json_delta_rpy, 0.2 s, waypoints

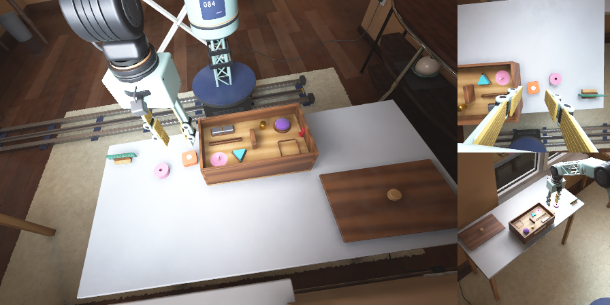R 969 -175 882, -1 1 -100, -23 -97 -1, 65. Camera 1353 -27 1363, -54 -2 -84, 13 99 -10

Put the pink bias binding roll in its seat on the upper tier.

{"arm": {"position": {"x": 9.1, "y": -82.0, "z": -50.0}, "rotation": {"roll": -0.6, "pitch": -0.3, "yaw": -2.7}}}
